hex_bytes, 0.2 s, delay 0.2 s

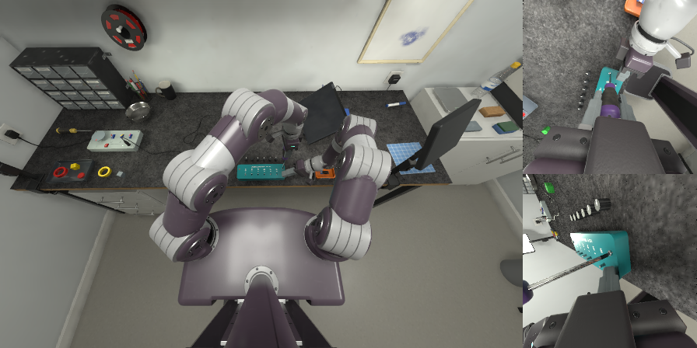R 119 809 393, -81 59 -1, 59 81 2, 0. L 112 656 430, 0 100 0, 15 0 -99, 30. Base. Head 0 64. Camera 856, 0 90 44, 100 0 0

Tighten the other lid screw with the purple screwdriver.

800800800800800800FFF7FE80B803801809287FEB800800800800800
